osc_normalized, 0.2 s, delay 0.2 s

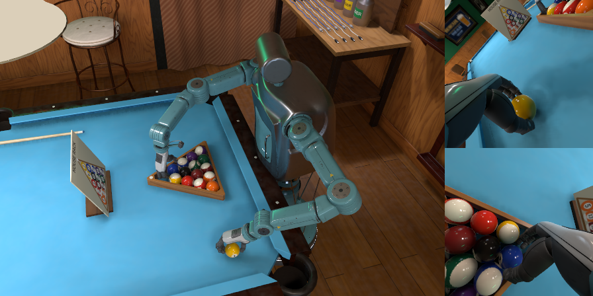R 567 -29 806, -44 -36 -82, 63 52 -57, 60, tips 15 9 124, 21 84 126, 4 84 126. L 419 434 790, 0 1 -100, -94 34 0, 53, tips 15 -11 125, 21 -80 126, 4 -79 125. Base. Camera 684 1186 2063, -20 -70 -68, -96 27 1

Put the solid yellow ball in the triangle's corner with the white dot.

[0.004, -0.162, 0.147, 0.032, -0.072, -0.058, -0.32, 0.000, 0.000, 0.000, 0.000, 0.000, 0.000, 0.000, 0.000, 0.000, 0.000, 0.002, 0.023, 0.000, 0.000, 0.000, 0.24, 0.000, -0.007, 0.001, -0.006, 0.008, 0.000, -0.005, 0.012, 0.000, 0.000, 0.000, 0.000]
